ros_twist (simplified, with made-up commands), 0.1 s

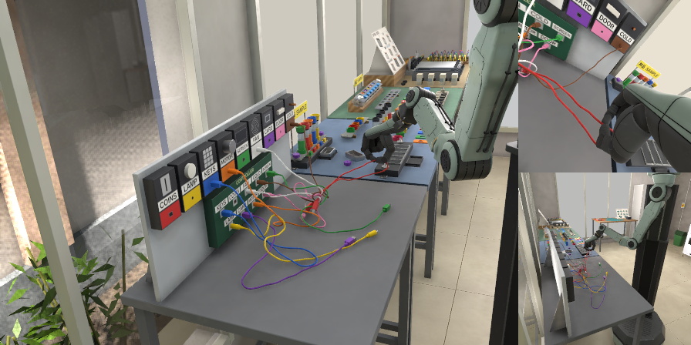R 27 -573 959, 5 -5 -100, 44 -90 7, 0, tips 23 46 129, 25 62 131, 8 54 76, -13 52 67. Base. Camera 825 767 1550, -26 -89 -36, -95 31 -8

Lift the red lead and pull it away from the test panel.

twist: {linear: {x: -0.044, y: -0.033, z: 0.152}, angular: {x: -0.13, y: -0.05, z: 0.10}}
gripper: {position: 0.000}
thumb: {thumb_x: 0.000, thumb_y: 0.000, thumb_z: 0.000}
index: {index_x: 0.000, index_y: 0.000, index_z: 0.000}
middle: {middle_x: 0.000, middle_y: 0.000, middle_z: 0.000}
ring: {ring_x: 0.000, ring_y: 0.000, ring_z: 0.000}
cmd_vel: {linear: {x: 0.000, y: 0.000}, angular: {z: 0.00}}
